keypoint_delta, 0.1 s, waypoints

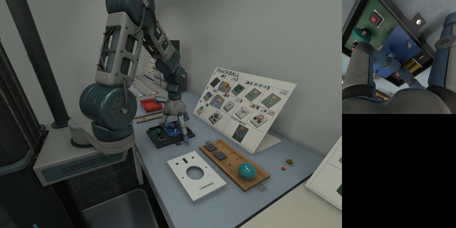R 10 400 640, -1 100 0, 90 0 43, 2, tips 0 -10 127, 116 0 145, 0 11 127, -110 0 149. Base. Camera 1224, -1 45 90, 100 2 0

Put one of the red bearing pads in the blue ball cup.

R499500500505499502497499499t500501499i500500500m500498498r500500500 B501500500
